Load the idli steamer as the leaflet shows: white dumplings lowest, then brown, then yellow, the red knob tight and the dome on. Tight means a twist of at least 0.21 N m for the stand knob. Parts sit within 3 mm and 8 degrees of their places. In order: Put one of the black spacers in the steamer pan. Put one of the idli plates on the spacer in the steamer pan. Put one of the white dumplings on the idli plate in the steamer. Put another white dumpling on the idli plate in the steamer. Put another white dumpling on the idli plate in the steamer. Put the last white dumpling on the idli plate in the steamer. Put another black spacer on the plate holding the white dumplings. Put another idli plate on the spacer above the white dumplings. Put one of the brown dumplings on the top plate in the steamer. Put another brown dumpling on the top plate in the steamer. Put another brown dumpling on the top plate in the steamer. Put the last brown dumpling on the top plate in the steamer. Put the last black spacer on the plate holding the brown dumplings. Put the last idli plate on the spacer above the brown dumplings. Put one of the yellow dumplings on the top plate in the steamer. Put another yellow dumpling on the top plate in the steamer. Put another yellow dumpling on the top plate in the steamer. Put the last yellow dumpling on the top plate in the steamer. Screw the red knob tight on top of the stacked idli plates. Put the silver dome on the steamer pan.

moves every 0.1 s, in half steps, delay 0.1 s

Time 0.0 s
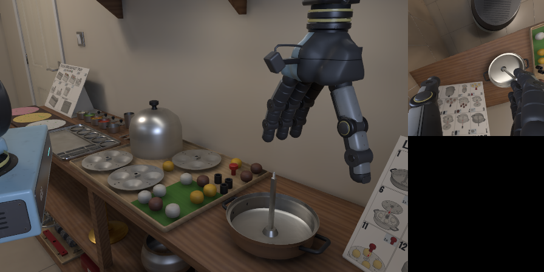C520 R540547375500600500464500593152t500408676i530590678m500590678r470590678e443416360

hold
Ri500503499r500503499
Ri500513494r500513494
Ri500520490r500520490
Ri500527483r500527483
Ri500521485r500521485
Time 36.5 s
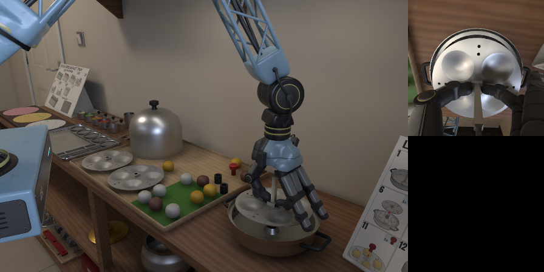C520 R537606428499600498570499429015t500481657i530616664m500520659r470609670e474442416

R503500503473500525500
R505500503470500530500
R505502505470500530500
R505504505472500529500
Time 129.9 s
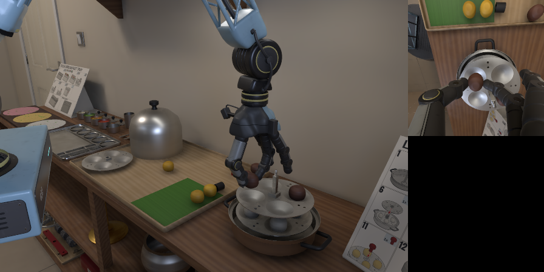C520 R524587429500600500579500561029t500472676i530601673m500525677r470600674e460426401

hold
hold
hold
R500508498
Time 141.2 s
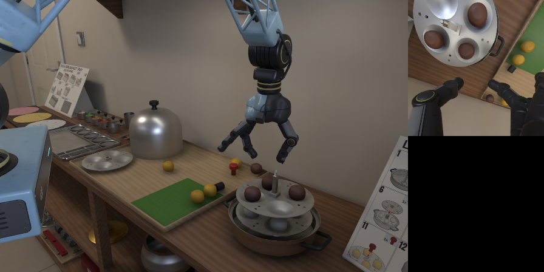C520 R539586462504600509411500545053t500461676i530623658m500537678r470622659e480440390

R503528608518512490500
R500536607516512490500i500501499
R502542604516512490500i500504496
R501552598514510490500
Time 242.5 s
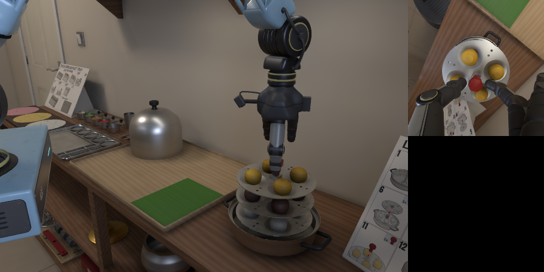C520 R538576428500600500510500599040t500467676i530625657m500530678r470624657e465427387

R500500500500394500500
R500500500500394500500
R500500500500394500500
R502500500500394502500e523516449
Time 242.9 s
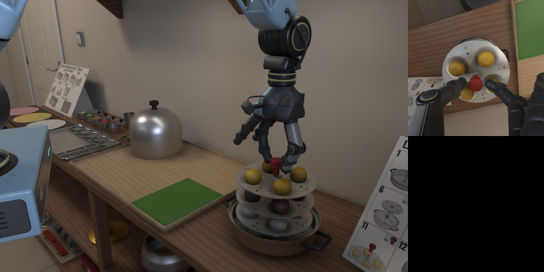C520 R538576428500600500448500585040t500467676i530625657m500530678r470624657e467428380

R500502500500394502500
R500500500500394500500
R500500500500394500500
R500500500500394500500
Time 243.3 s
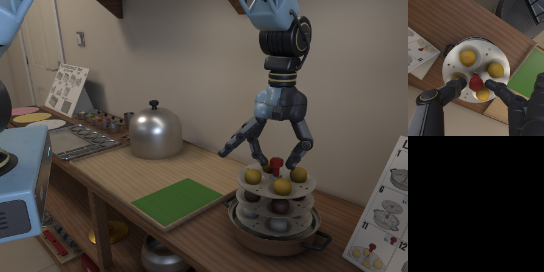C520 R538576428500600500404500527040t500467676i530625657m500530678r470624657e472432371

R500502500500394502500
R500502500500416502500
R500500500500456500500
hold
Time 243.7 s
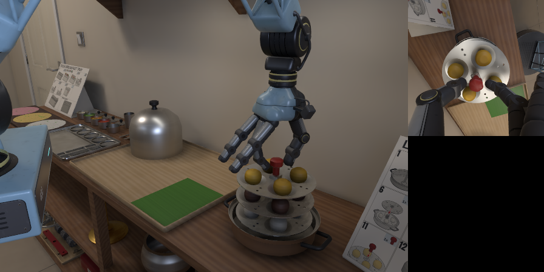C520 R538576428500600500407500463040t500467676i530625657m500530678r470624657e476436362

hold
hold
R500498500500488500500t500502500m500498500
R499496502500476500500t500505500m500495500
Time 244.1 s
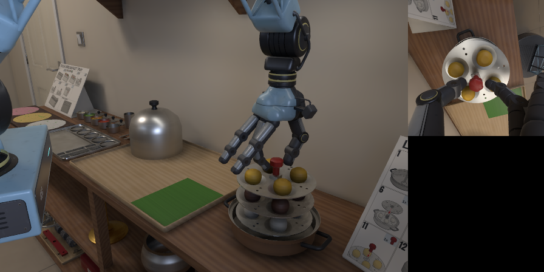C520 R538576428500600500409500459039t500467676i530625657m500530678r470624657e476436361

R499498502500480500500t500505500m500495500
R500500500500496502500t500505500m500495500
R500500500500522500500t500505500m500495500
R500500500500546500500t500502500m500499500
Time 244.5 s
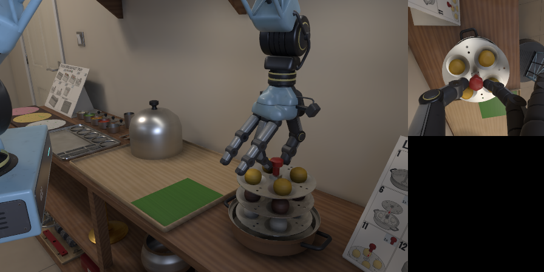C520 R538576428500600500412500453029t500473676i530625657m500525678r470624657e476437360

R498500500500574500500t500504498i500499501m500492497r500498502
R500500500500594500500t500509496i500495504m500485494r500494505
R502500500500604498500t500513495i500491507m500480492r500493506
R500498500500606498500m500482494r500492506
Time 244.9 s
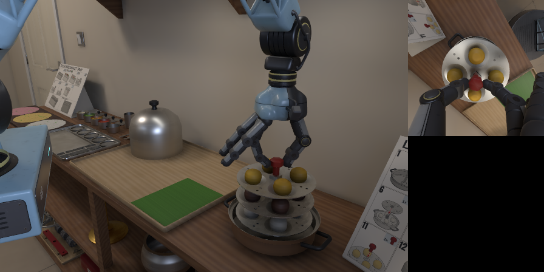C520 R538576429500600500400500505025t500474675i530621660m500523677r470621660e474434366

R500498500500606500500i500492506m500481494r500492506
R500498498500606500500t500513496i500492505r500492506
R500498498500606500500i500492505r500492505
R498498499500606498500i500492505r500492505
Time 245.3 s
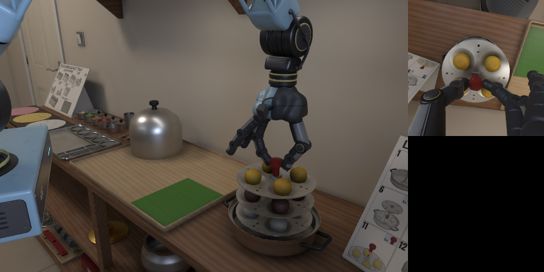C520 R538576429500600500430500572024t500475675i530611668m500522677r470611667e470430375

R498498500500606498500i500492505m500482493r500492505
R498498500500606500500i500492505r500492505
R498498500500606500500i500491504r500492504
R496498501498606500500
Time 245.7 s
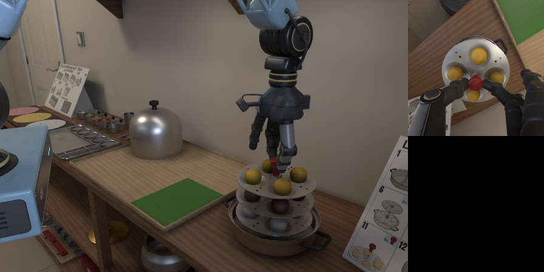C520 R539576428500600501507499600024t500474675i530600674m500522677r470600674e466428386

R496498501498606500500i500495502r500496502
R496500501500606500500r500497501
R496500501500606500500
R497498503500606500500
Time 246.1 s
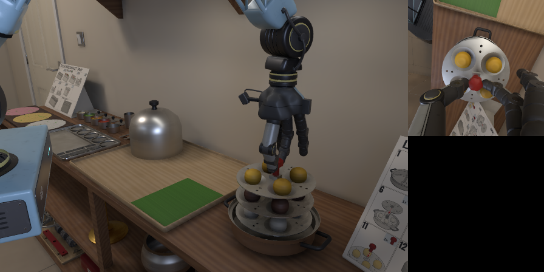C520 R538576428500600500566500575024t500474675i530595676m500522677r470595676e463427392

R497500503498606500500
R497500503498606500500
R497500505500604500500
R499500504500604498500
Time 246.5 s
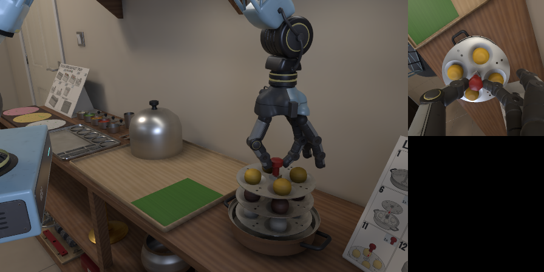C520 R538576428500600500600500502024t500475675i530595676m500522677r470595676e460426402

R499500504500606498500
R499500504500606500500
R499500504500606500500
R501500504500606500500
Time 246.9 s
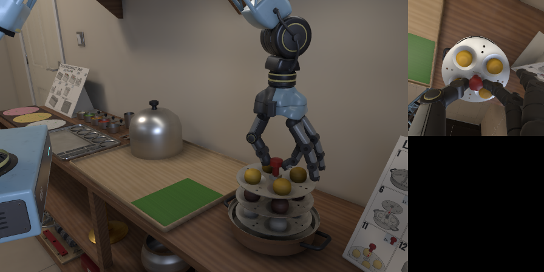C520 R538577428500600500575500434024t500475675i530595676m500522677r470595676e457427410

R501500504500606500500
R501500504500606500500
R501500504500606500500
R501500504498606500500
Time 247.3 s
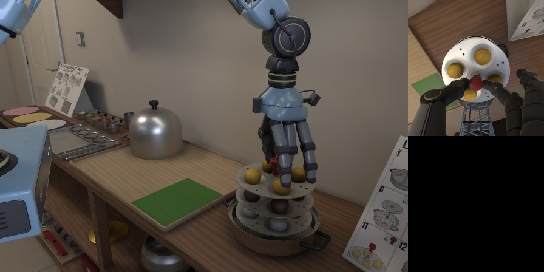C520 R538577428500600500519500402024t500475675i530595676m500523677r470595676e455428416

R502500501498606500500
R502500501500606500500
R502500501500606498500
R502500501500606498500
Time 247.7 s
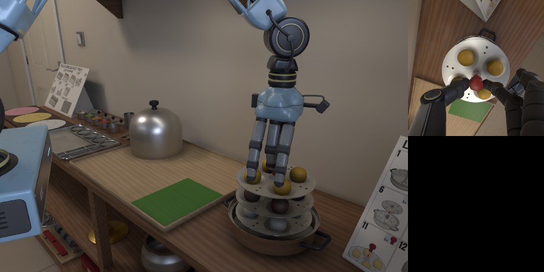C520 R538577428500600501448500415024t500475675i530595676m500523677r470595676e452430425

R500500502498598500500
R500500500500564500500
R500500500500526500500
hold
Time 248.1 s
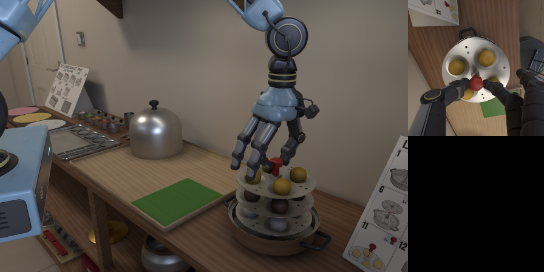C520 R538577429500600500410500456024t500475675i530595676m500523677r470595676e450433433

hold
R500498500t500509497m500485495
R500498500500496500500t500503499m500495499
R500498500500478500500t500499500m500501500
R500498500500454500500
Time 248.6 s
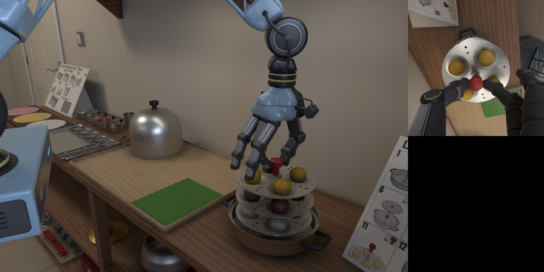C520 R538577429500600500410500456025t500475676i530595676m500523678r470595676e450433433

R500498498500426500500t500499500
R501500498500406500500t500499500m500500499
R500500498500396500500t500497500m500502500
R500500500500396500500t500494500i500510495m500505500r500510495
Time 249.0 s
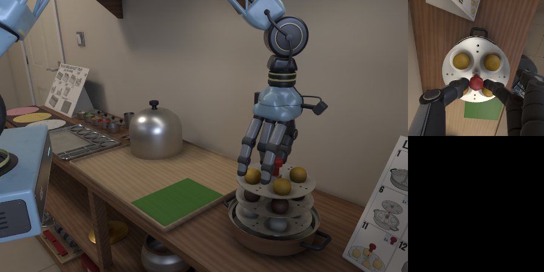C520 R538576428500600500439500420029t500473676i530595676m500526678r470595676e451431428

R500500500500396500500i500517491m500505500r500517491
R500498500500396502500i500517490m500503500r500517490
R500500500500394502500i500515490r500516489
R500500500502396501500i500513491r500513490
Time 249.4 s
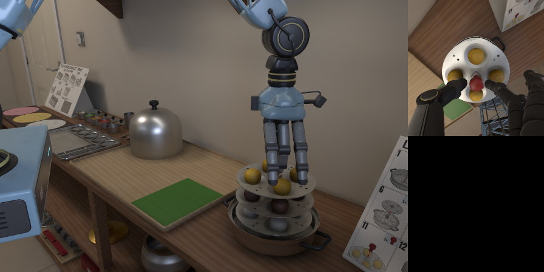C520 R538576429500600499517499402039t500468676i530611667m500530678r470611667e455428417

R500500500502396500500i500510493r500510493
R500498498500396500500i500506495r500506495
R498500499500396500500
R500500500500396502500i500502498r500501499
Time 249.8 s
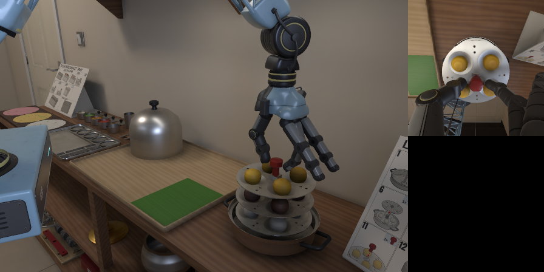C520 R538576428500600500573499432040t500467676i530623659m500530678r470623658e457427411

R500500498500396502500i500503497r500501499
R502500500500396502500
R500500500500396500500
R500500500500396500500
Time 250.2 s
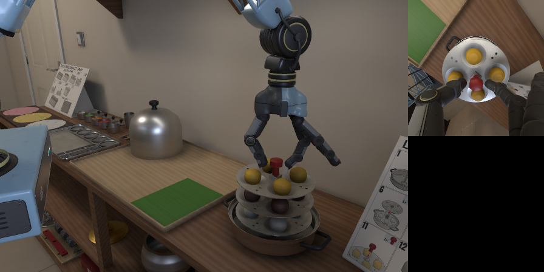C520 R538576429500600499600500507040t500467676i530622659m500530678r470624657e460426401

R500500498500396502500
R500500500500396502500
R502500500500396502500
R500500500500396500500e518504453
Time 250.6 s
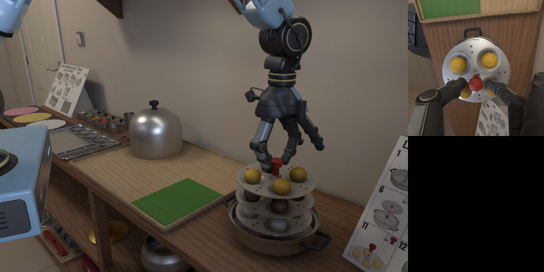C520 R538576429500600500569500572040t500467676i530622659m500530678r470624657e463427393

R500500498500396500500
R500500498500396502500
R500500500500396502500
R500500502500396502500
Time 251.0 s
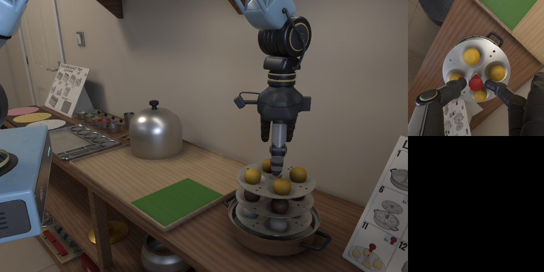C520 R538576428500600499512501599040t500467676i530622659m500530678r470624657e466427386

R500500500502396501500
R500500500502398501500
R500502498500398500500
R500502500500396500500
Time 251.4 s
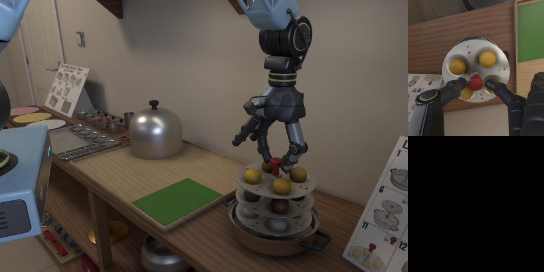C520 R538576429500600500443500582040t500467676i530622659m500530678r470624657e469429378

R500500500500414500500
R500500500500452500500
R500500500
hold
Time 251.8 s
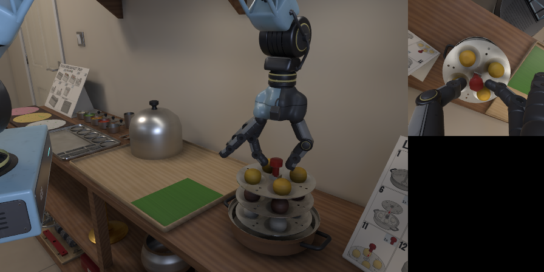C520 R538577428500600500407500538040t500467676i530622659m500530678r470624657e472432371

hold
R500498500500488500500t500501500i500502498m500499500
R500498500500476500500t500505500m500496500
R500498500500478500500t500508500m500492500
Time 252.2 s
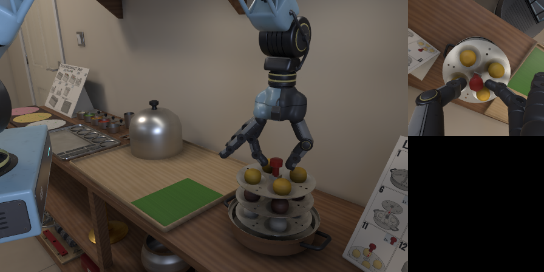C520 R538576429500600500406500535039t500467676i530622659m500530678r470624657e472432371

R500500498500494500500t500505500i500503497m500496500
R500500500500522500500t500505500m500496500
R500500500500548500500t500502499m500497499
R500500500500576500500t500507498i500501499m500489497r500496504
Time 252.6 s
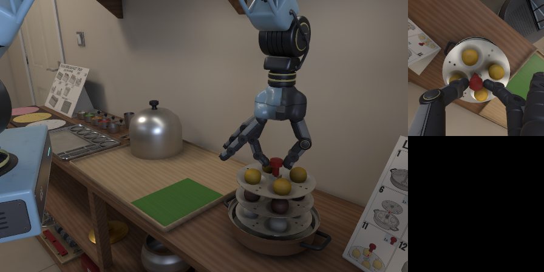C520 R538576429500600500405500531029t500473676i530621660m500525678r470624657e472432370

R498500500500596500500t500511496i500497502m500482494r500493506
R499498502500606500500t500512496i500494505m500480493r500493506
R500498500500608500500t500513496i500494505m500481493r500492506
R500498500500606498500i500495503r500492506
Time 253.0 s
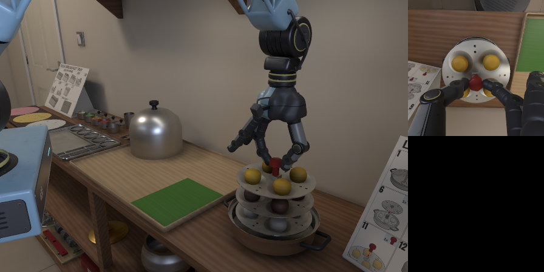C520 R538576429500600500448500585024t500475675i530614666m500522678r470618663e468429380

R500498500500604498500i500496503r500492506
R500498500500602498500i500496503m500481493r500492505
R500498500500602500500i500495503r500492505
R499498502500602500500i500498501r500492505
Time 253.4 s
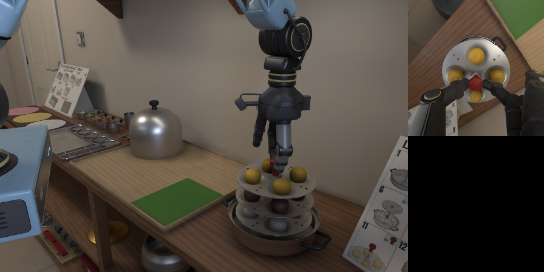C520 R538576428500600500509500600024t500475675i530610669m500522678r470609669e466428386

R499500502500602500500r500492505
R499500502500602500500i500497501r500494503
R499500502500602500500
R499500502500602498500i500495503
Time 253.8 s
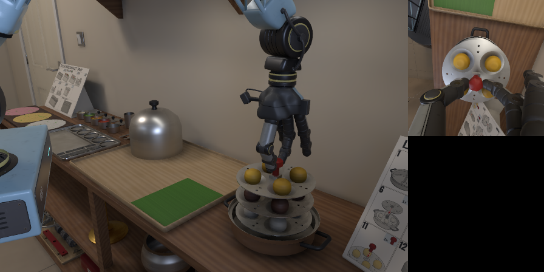C520 R538577428500600500572500569024t500475676i530606671m500522678r470600675e463427394

R499500502500602498500i500494503r500497501
R499500502500602500500
R500500502500602500500
R500500502500600500500i500497501r500498501
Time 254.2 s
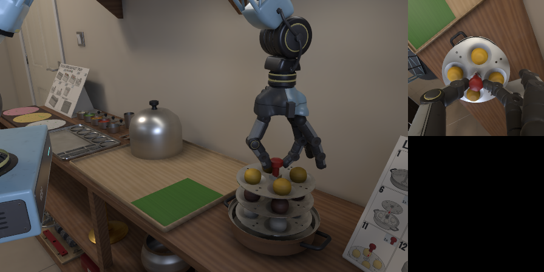C520 R538577428500600500600500504024t500475676i530599675m500522678r470596676e460426401

R499500502500602498500
R499500502500604500500i500497501
R501500504500606500500
R501500504498606500500
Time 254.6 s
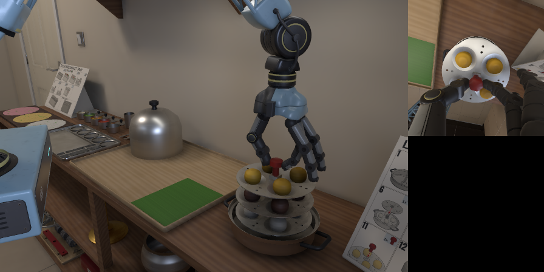C520 R538577428500600501572501430024t500475675i530595676m500523678r470594677e457427411

R500500502498606500500
R500500502500606500500
R500500502500606498500
R500500502500606498500
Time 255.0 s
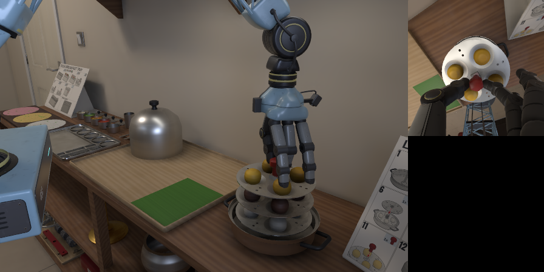C520 R538577428500600501506501400024t500475675i530594676m500523678r470594677e454429419

R500500502498606500500
R500500502500608500500
R500500502500608500500
R500500500500604500500
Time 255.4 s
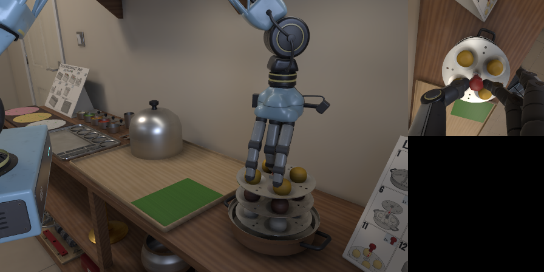C520 R538577429500600500436500423024t500476675i530594676m500523678r470594677e451432429

R500500502498572500500
R500500500498534500500
hold
hold
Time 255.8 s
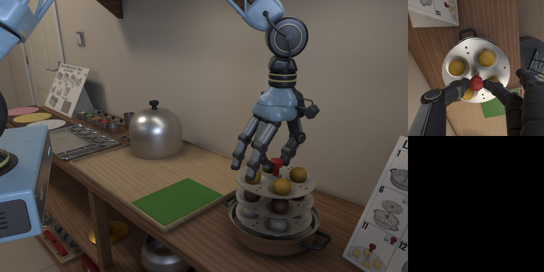C520 R538577428500600500410500456024t500476675i530594676m500523678r470594677e450434434

R498498500t500510497m500483494
R499498502500494500500t500504499m500493498
R498498500500476500500t500499500m500501500
R500498500500452500500
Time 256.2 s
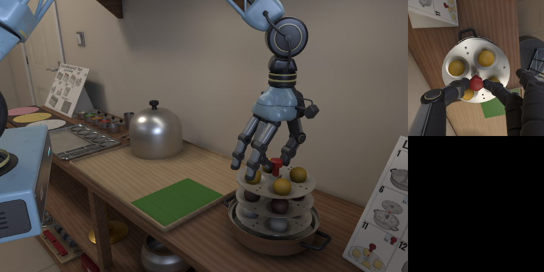C520 R538577429500600500411500454026t500475676i530594676m500524678r470594677e450433433

R500500500500424500500
R500500500500404500500t500499500m500500499
R500500498502394501500t500498500m500501500
R500498498502392501500t500494500i500507497m500505500r500507497
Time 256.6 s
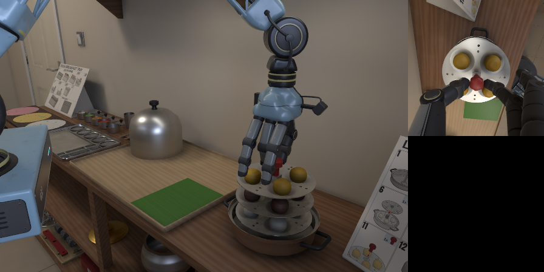C520 R538577429500600499440500420029t500474676i530594676m500526678r470594677e451431428

R500500498500394500500i500518490m500506500r500517491
R500500500500394500500i500520488m500503500r500517490
R500500500500394500500t500498500i500518488r500516489
R502500500500392502500i500512491r500514489
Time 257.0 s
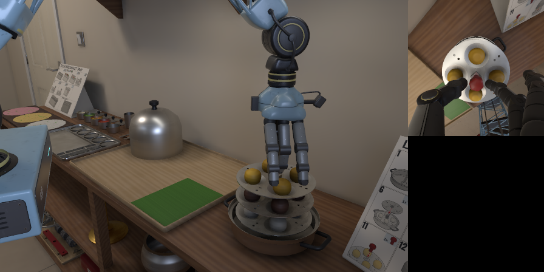C520 R538577429500600500511500401039t500469676i530610668m500531678r470608669e454428418

R500500500500394502500t500499500i500509493r500511491
R498498500500396502500r500507494
R500500498502398500500i500503497r500504497
R500500498502398500500
